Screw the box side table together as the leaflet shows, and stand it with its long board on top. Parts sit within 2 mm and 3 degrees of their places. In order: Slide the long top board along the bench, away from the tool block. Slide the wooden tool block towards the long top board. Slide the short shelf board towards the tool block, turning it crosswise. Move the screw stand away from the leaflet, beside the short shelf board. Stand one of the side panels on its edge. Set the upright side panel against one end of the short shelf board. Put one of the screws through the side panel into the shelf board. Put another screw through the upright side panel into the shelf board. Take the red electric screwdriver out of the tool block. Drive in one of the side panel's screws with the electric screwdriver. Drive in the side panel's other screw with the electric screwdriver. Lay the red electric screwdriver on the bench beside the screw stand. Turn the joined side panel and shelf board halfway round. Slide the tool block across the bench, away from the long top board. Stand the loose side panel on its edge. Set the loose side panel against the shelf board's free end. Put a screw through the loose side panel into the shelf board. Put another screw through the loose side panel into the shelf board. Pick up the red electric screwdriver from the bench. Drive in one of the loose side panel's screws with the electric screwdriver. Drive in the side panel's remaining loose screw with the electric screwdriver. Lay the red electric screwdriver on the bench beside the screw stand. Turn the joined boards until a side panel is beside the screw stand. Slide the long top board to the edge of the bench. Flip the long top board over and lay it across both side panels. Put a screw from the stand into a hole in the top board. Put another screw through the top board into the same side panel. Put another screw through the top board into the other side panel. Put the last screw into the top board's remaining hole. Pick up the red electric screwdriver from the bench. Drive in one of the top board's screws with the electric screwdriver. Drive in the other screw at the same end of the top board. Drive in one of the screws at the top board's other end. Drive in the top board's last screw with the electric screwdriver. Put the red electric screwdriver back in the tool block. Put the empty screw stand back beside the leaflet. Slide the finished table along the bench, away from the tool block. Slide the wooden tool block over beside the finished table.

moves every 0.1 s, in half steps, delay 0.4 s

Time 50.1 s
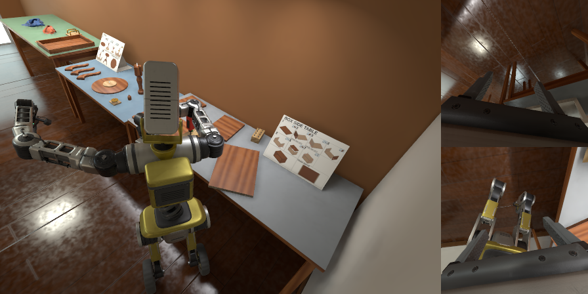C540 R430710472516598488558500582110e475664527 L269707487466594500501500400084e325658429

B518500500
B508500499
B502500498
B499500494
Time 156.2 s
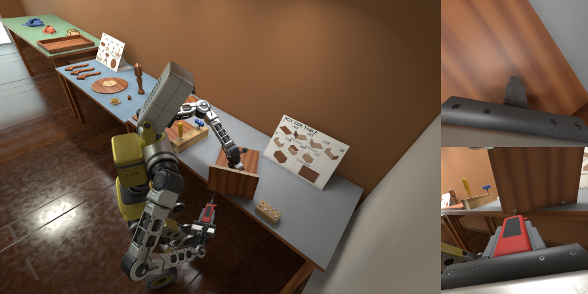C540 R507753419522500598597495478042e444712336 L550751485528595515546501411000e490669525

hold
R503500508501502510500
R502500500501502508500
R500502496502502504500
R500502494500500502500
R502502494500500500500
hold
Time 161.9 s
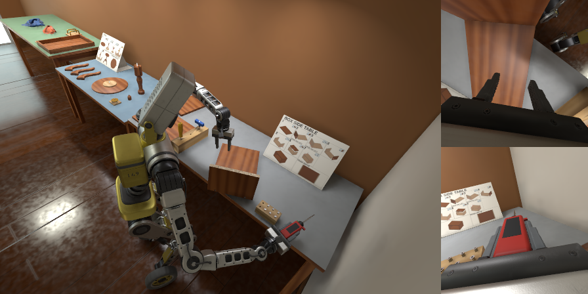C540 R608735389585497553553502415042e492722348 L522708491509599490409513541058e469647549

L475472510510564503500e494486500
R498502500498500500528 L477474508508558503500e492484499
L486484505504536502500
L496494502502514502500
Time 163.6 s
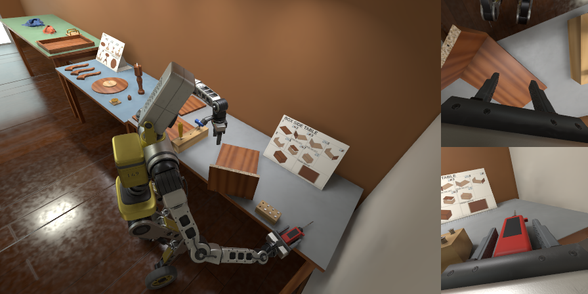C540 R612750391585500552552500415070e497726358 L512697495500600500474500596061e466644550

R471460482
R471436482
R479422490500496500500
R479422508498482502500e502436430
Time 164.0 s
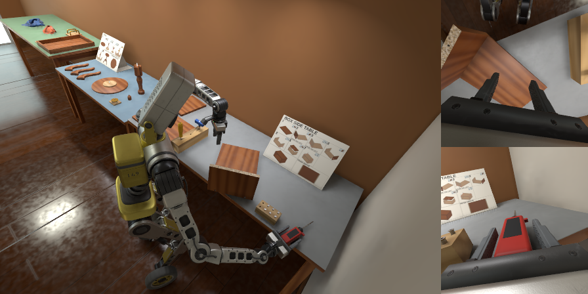C540 R612750391585500552552500415070e497726358 L512697495500600500474500596061e466643550

R476434526494466505500e526416432
R473446542489450507500
R470452548487442509500
R468456548487438509500
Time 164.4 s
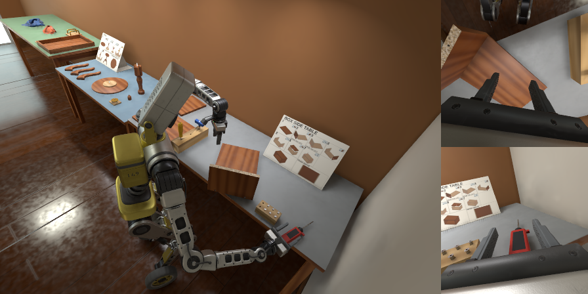C540 R606733388583501556556500417070e491718343 L512697495500600500474500596061e466643550

R466460543485440509497
R467464541483444507500
R469468538478450504487
R475476534462466497500
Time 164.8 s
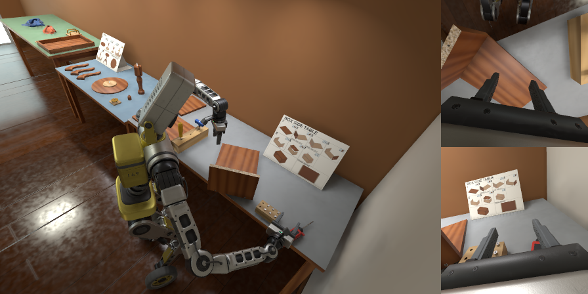C540 R600724397559510580581498441070e499703335 L512697495500600500474500596061e466643550

R479482530447482488487
R482486529441492481500
R484490527439494481486
R486492525439492481500
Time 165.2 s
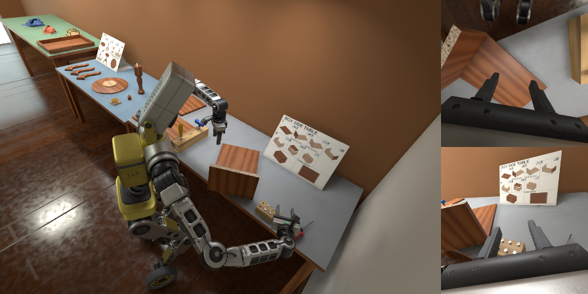C540 R593716406522529593598494479054e511692338 L512697494500600500474500596061e466643550

R486490521439492481487
R486490521441492481500
R488488519441494479486
R490488519440494479500
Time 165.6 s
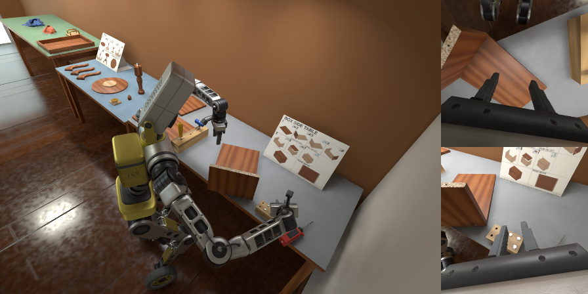C540 R590714412523564573596475492027e514683337 L512697494500600500474500596061e466643550

R491486517443494481500
R495488512465496489500
hold
hold
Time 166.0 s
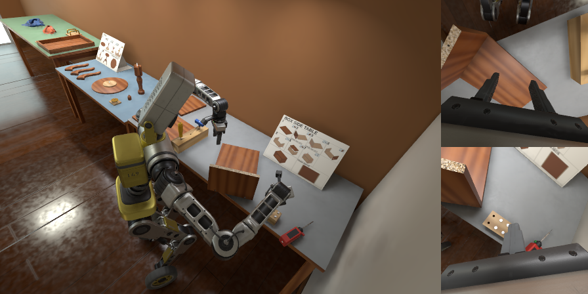C540 R587711416530586541592462512000e521680344 L512697494500600500474500596061e466643550

R500502498
hold
B501500492
B502500479
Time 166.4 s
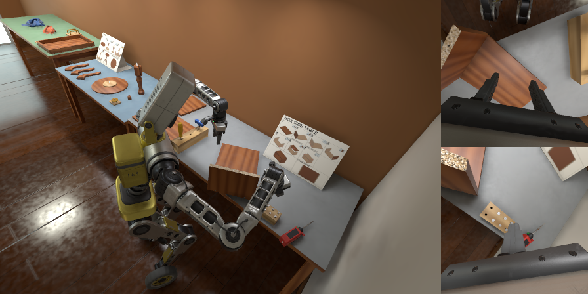C540 R586710418534590527590460520000e525680348 L512697494500600500474500596061e466643550

R500500498 B504500464
L500500498 B505500451
R500500498 L502500498 B506500440
R500500498 B507499432
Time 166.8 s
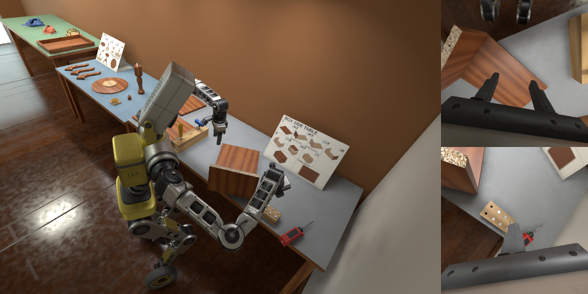C540 R586710414535590527590460517000e522680345 L514697493500600500476500597061e469643549

R500500498 L500500498 B508499428
B507499427
B507500429
B506500435
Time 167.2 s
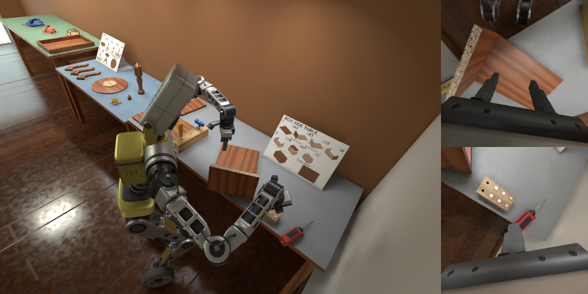C540 R582710393538590522592460504000e512680336 L523697481500600500490500600061e484643545

B506500444
B505500456
B503500469
R500500502 L500500502 B501500484
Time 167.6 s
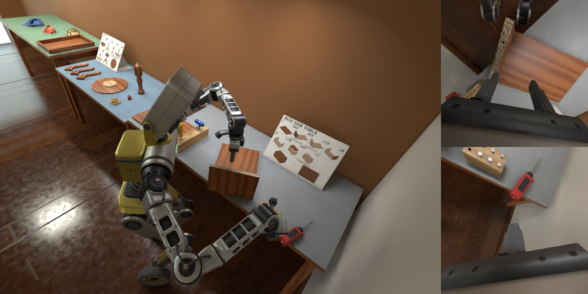C540 R571710359542590512590460482000e486680320 L534697459500600500514500599061e513643528

R502500504
L500500502
hold
hold
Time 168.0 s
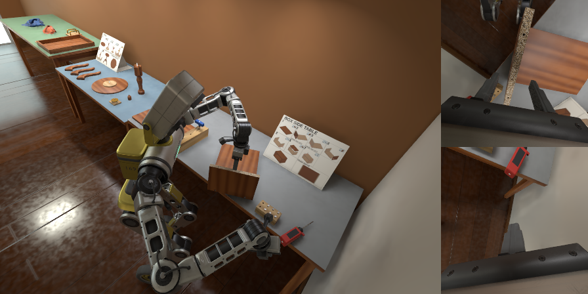C540 R563710346543590508588460473000e475680315 L537697449500600500524500597061e523643520

L500504500
L500530502
L498558502500498500495
L500568502
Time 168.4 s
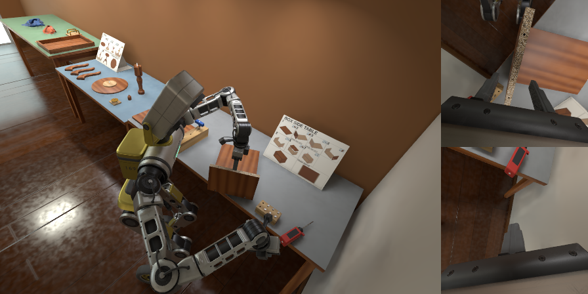C540 R564710347543590508588460474000e476680316 L537697450500600500524500597061e523643521

L500562502500498500495
L500558502
L500554500500500500494
L500552500
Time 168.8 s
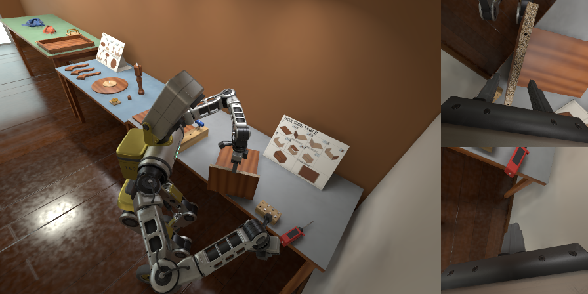C540 R564710347543590508588460474000e476680316 L536705450500600500523500597056e524646521

L500550500500500498494e504516498
L500544500
L500534500
L500518500
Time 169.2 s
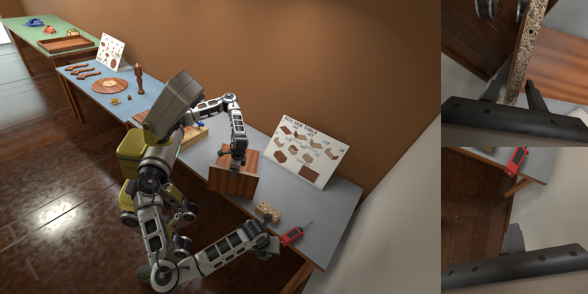C540 R564710347543590508588460474000e476680316 L536718450500600500523500597045e526654521

L500506500
hold
L500500500500500500487
hold
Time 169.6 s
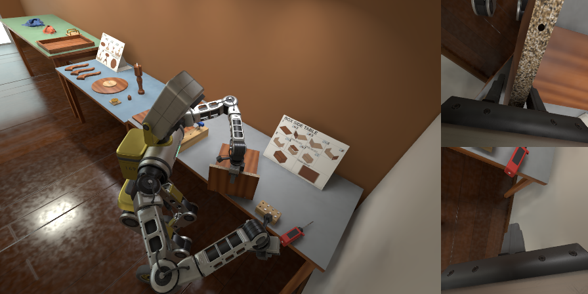C540 R564710347543590508588460474000e476680316 L536726450500600500523500597039e527656520

hold
hold
L500500500500500500474
hold
hold
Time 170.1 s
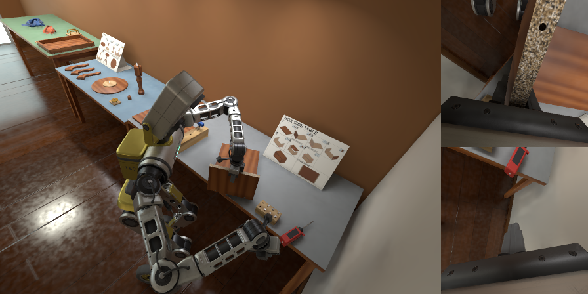C540 R564710347543590508588460474000e476680316 L536726450500600500523500597026e527657520

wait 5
L500480500504500500500
L500462500506500498500
L502444502510500497500
L504444504518498495500
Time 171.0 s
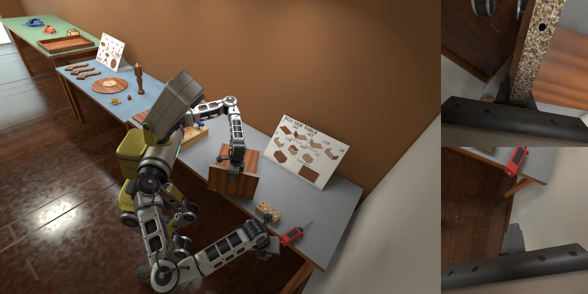C540 R564710347543590508588460474000e476680316 L536726450500600500523500597018e527657521

L514446505522486496500
L522462500518476495500
L534478499514466495500
L542490501514464497500
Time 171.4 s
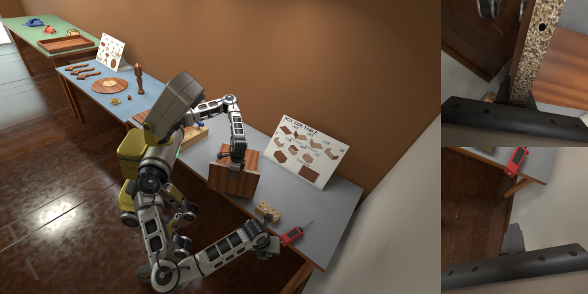C540 R564710347543590508588460474000e476680316 L536720450499600497522503597018e526655522

L548492508520464500500
L549492512520466500500
L551490516518464499500e506490474
L553488520514464501500e506494478
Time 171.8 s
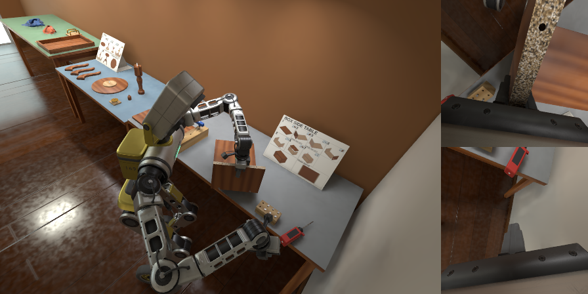C540 R564710347543590508588460474000e476680316 L544715449500600500498500600018e526652519

L552490526514464503500e506496480
L550490530516464503500e504490480
L547490534516462503500e504490480
L547488538516462505500e503496482
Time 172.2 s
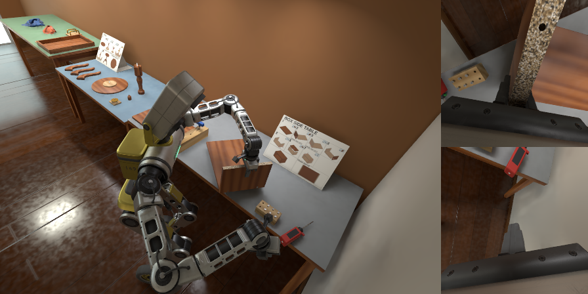C540 R564710347543590508588460474000e476680316 L555715452500600501471499596018e527653517

L547490542513464507500e506498480
L545490544513464509500e503498482
L540490547513464509500e503498484
L534490553513464509500e501498490
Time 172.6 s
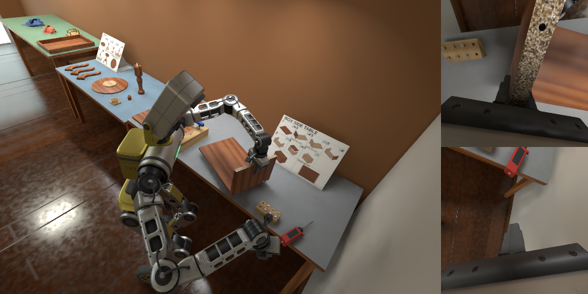C540 R564710347543590508588460474000e476680316 L567715458500600502444499583018e527653518

L530492557511464509500e500500494
L527490558513464513500e501500492
Re502500498 L521490560513464517500e500500494
L515488561511464517500e496498498
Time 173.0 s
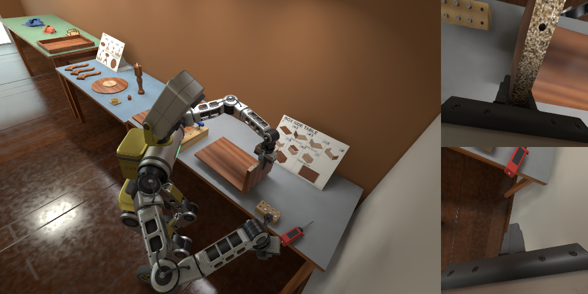C540 R564710347543590508588460474000e476680316 L576715468500600502424499565018e527654519

Re504506498 L511492565509462515500e491500509
L507488567509462513500e491496515
Re504506498 L498490568509464519500e487500515
L494488568507464519500e486496519
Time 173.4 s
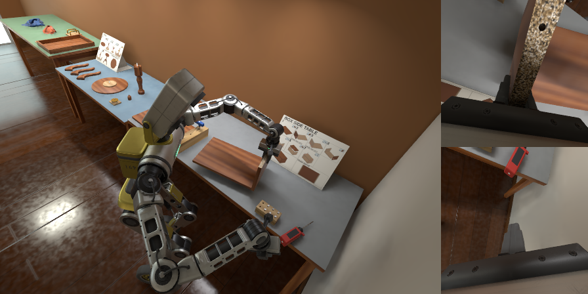C540 R564710347543590508588460474000e476679316 L582715480498600502409497541018e526655522

Re504510498 L488492569507464519500e480500522
L484488569505464514500e474494528
Re504510498 L476490570502464520500e471500530
L476486568501464518500e471496532
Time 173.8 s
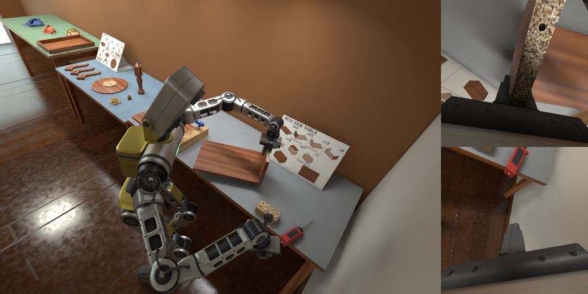C540 R564710347543590508588461474000e476679316 L584715495497600502401496513018e523656529

Re504508496 L471490566501462518500e469502534
L471486564501462516500e465496533
Re504510496 L465490563501462518500e465502533
L465486559499464518500e463498531
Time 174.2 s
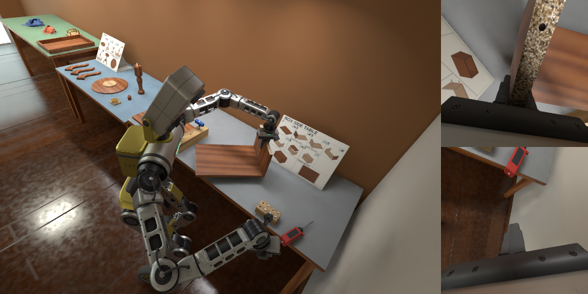C540 R564710347543590508588461474000e476679316 L581715510496600502401496485018e517656538

Re504510496 L463492557497464518500e461504531
L466486553495464514500e458498527
L464490549495462516500e460506529
Re502500496 L466484545495464514500e462502525
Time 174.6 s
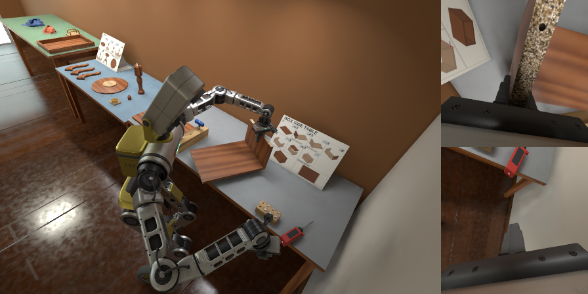C540 R564710347543590508588461474000e476679316 L576715524496600502410498457018e510656547

L463492541491464515500e458504521
L465492539493464513500e458508521
Re504500496 L469484532491464511500e464502521
L468488529485462513500e461506515
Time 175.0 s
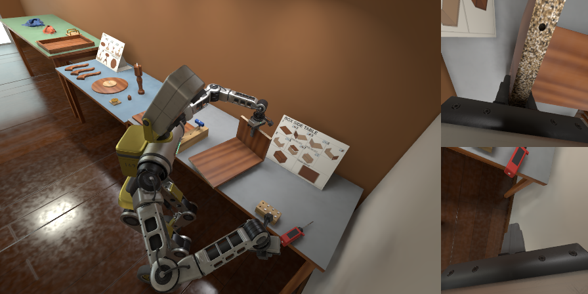C540 R564709347543590508588460474000e475678316 L569715535497600502426499433018e502657554

L472486524483464513500e463506515
Re502500500 L476484518487464509500e465502515
L477490512485464509500e467504511
Re504508498 L483490509485466509500e473508510
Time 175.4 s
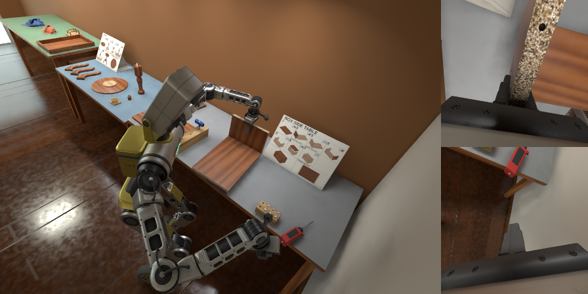C540 R564710347543590508588460474000e476680316 L563716544496600501447499415018e494659559

L492486501483480507500e480500504
Re504508498 L494488498485494507500e488502503
L497486494484502505500e488496501
L497488494e488500501
